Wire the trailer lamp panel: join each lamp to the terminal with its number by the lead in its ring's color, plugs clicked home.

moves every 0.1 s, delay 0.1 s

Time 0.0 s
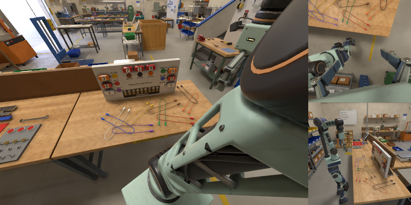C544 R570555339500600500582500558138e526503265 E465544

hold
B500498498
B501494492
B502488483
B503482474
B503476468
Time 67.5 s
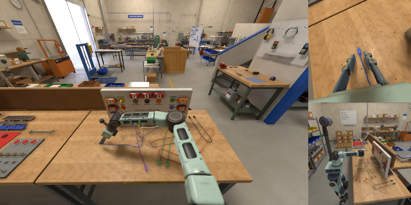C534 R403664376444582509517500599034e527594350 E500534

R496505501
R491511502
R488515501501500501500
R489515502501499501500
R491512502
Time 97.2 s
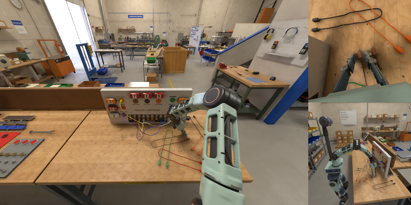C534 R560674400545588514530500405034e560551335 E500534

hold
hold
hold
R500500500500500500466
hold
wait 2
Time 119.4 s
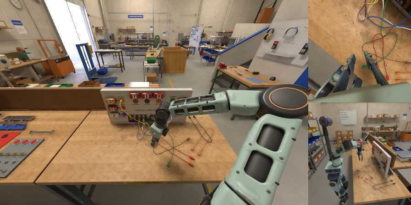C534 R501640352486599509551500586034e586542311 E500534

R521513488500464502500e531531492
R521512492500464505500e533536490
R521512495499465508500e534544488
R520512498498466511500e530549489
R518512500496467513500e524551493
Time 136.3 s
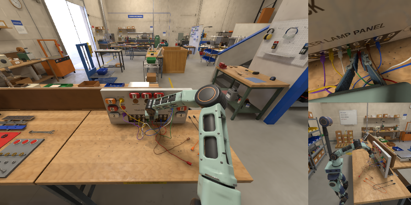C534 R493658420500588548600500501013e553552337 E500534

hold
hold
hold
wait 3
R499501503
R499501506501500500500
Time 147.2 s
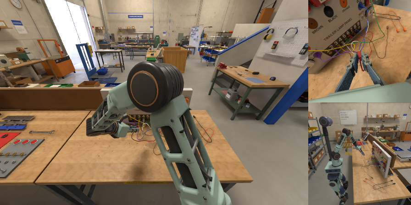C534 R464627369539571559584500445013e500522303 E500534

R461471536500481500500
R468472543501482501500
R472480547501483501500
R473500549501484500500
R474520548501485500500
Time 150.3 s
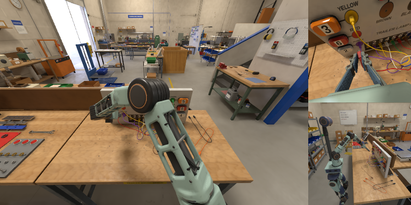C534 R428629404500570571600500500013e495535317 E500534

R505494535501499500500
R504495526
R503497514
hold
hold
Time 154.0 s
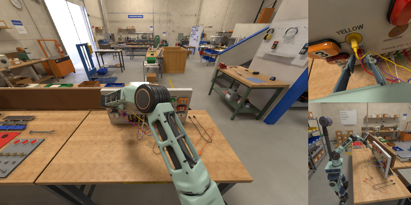C534 R430628423498571571600500503034e497544326 E500534

R500487481
R500479467
R500474455
R503474448500502500500
R507479445500505500500
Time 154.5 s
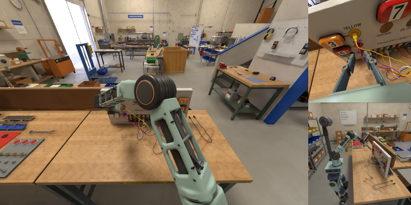C534 R430618407497570571600500503034e500533318 E500534

R513487444499511500500e503478473
R522496445499518500500e499485478
R532504450499523499500
R540509454499525499500
R547511461500524500500
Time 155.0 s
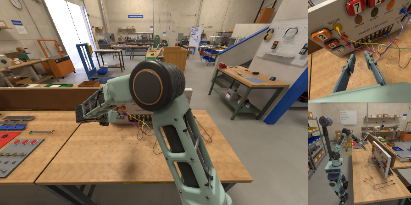C534 R442615378517570569597501475034e501522303 E500534

R553512470500520500500
R557512477499517499500
R558512483499514499500
R559512486499512500500
R559511486499511500500
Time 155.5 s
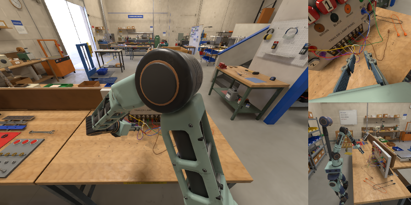C534 R472621364538570560584501446034e506516296 E500534

R558511486499511500500
R558511486499511500500
R557511486499511499500
R558512485500511499500
R557515486500511500500
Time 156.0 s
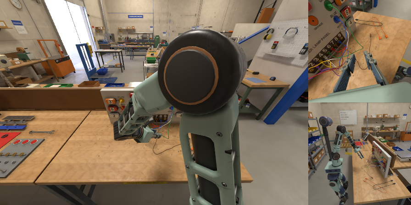C534 R504627357549570551572501431034e515511289 E500534

R556520485499509500500e512499503
R551526488499507500500e508503512
R549532492500506499500e503509523
R544533505500505499500
R540533521500504500500
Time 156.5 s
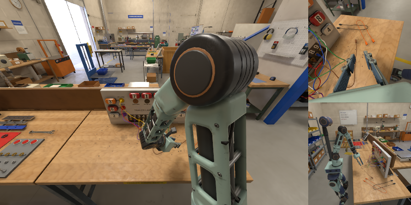C534 R533641352556570544561500421034e520511293 E500534

R535529535500503500500
R531526543500502500500
R529526545500501500500
R528529543500501500500
R523528535
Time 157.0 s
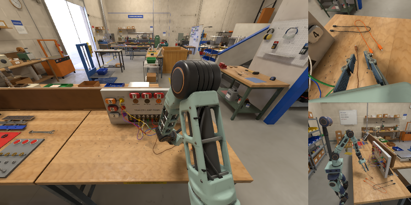C534 R551657372558571540557500418034e523523315 E500534

R516524523501500500500
R508515511
R502507505
R500501502
hold
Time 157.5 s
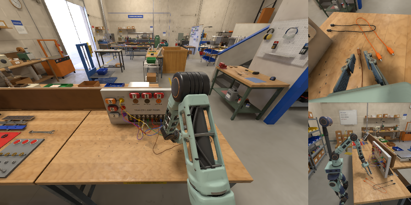C534 R558667381559571540556500417034e525534327 E500534

hold
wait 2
R503505504
R507511508
R510515510
R511515509499499500500
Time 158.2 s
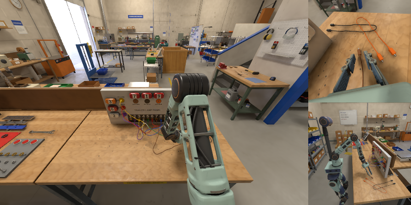C534 R559669382559571540556500417034e526536329 E500534

R510512507
R508509505
R503505502
hold
hold
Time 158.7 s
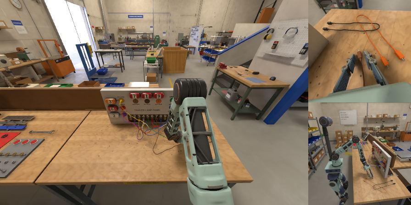C534 R563675386558571540557500418034e528541333 E500534

hold
hold
R500500500500500500466
hold
hold
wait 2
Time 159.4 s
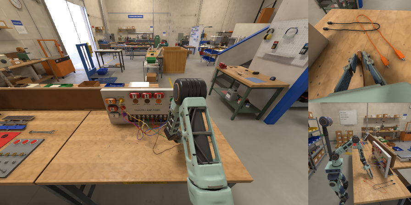C534 R563675386558571540557500418017e528541333 E500534

hold
hold
hold
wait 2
R495485495
R490471487
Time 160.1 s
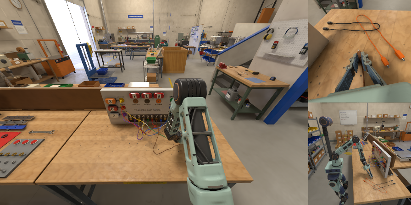C534 R563674385558571540557500418013e528539331 E500534

R483462473
R478462463
R472463458500501500500
R467466459
R460467471
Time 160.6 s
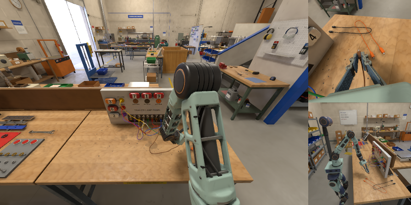C534 R553656370557571541557501418013e525523315 E500534

R453467485
R447466496
R447467503
R445467506500500500500
R446468506
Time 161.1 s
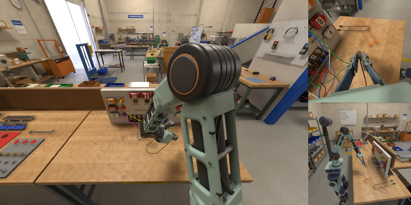C534 R528637362558571540557500418013e519514298 E500534

R445466508500499500500
R447466510500497500500
R450465516500492500500
R456464523500487500500
R461463532501481500500
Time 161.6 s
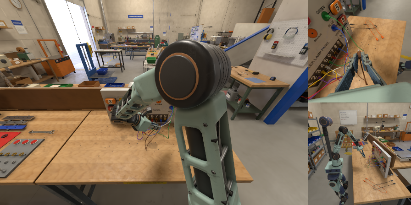C534 R499618367556571543562500421013e514513295 E500534

R463465539501476500500
R464473543501473500500
R461482547501470500500e508500506
R460499548501469500500
R461513549501469500500
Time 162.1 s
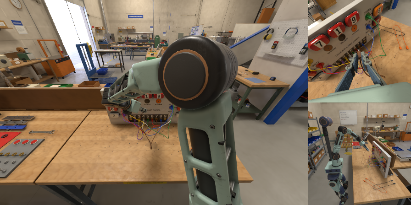C534 R477602388532571563589499455013e516512294 E500534

R465521549501472501500
R471521549500476501500
R482515541500484501500
R492508530501492501500
R498503516
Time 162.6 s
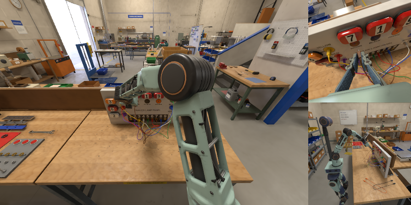C534 R460610412501571571600500499013e516520308 E500534

R500502506
R501501501500500500500
R500501499
hold
hold
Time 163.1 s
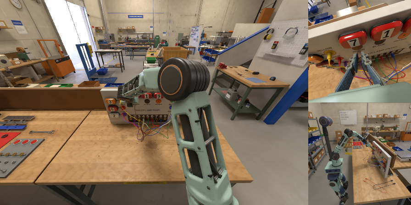C534 R459611417499570571600500501013e515522311 E500534

hold
R499501503
R498502506
R498502506
R499501506
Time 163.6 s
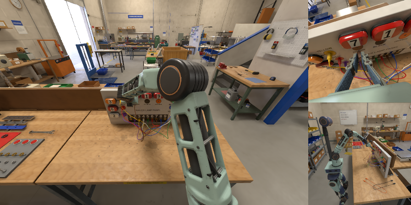C534 R459611418499570571600500501013e515523313 E500534

R500501507
R500501508
R500500508
R500499509
R500500512
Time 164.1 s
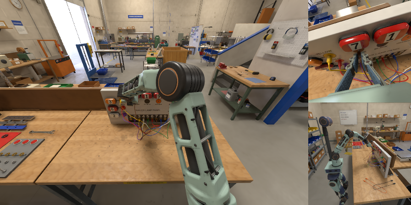C534 R458612422499571571600500501013e514525315 E500534

R500501512
R500501512
R500502513
R500502514
hold
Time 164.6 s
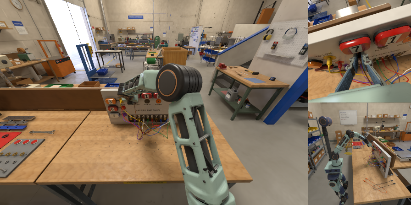C534 R458611424499571570600500501013e514527318 E500534

hold
R500502509
R500502505
R500502502
R500501500
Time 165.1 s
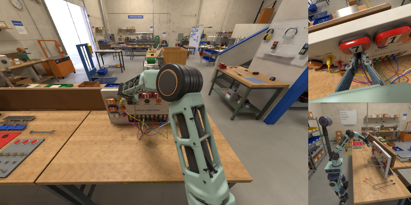C534 R458611424499571570600500501013e515526317 E500534

R500501500
hold
hold
hold
R500501500500500500517
hold
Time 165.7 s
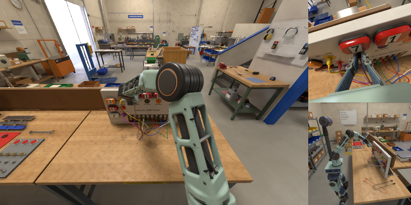C534 R459611423499570571600500501013e514525316 E500534

hold
hold
hold
hold
Re506503505
R500501500e514506511
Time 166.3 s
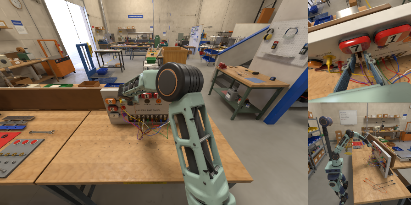C534 R459612423499570571600500501030e514525315 E500534

Re517508513
Re517509514
Re518511515
R499501500e518513516
R500501500500500500500e518514516
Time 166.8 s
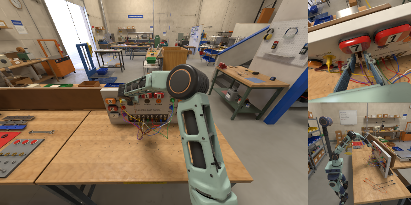C534 R459611423499570571600500501030e523530322 E500534

R499501499e518516517
Re517518517
Re513516513
hold
hold
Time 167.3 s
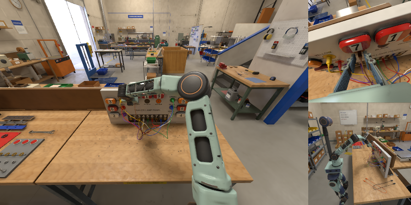C534 R459611423499570571600500501030e532538331 E500534

R500500500500500500504
hold
R500500500
R502495492
R506487479
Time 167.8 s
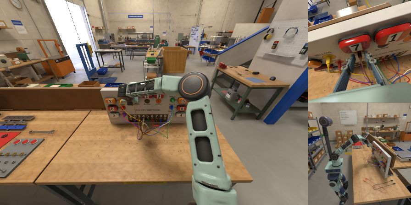C534 R459611423499570571600500501034e532538331 E500534

R517483467500499500500e520474477
R531486460e529469468
R542492459499499500500e533468460
R547497460499499500500e532470454
R550499461499498500500e529471448
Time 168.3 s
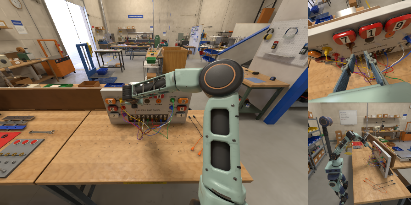C534 R474605403497570572600501503034e548521311 E500534

R550499463e521471441
R546500467499499500500e509474439
R540502472e506482448
R537503476498499499500e524496466
R543505479e545508476
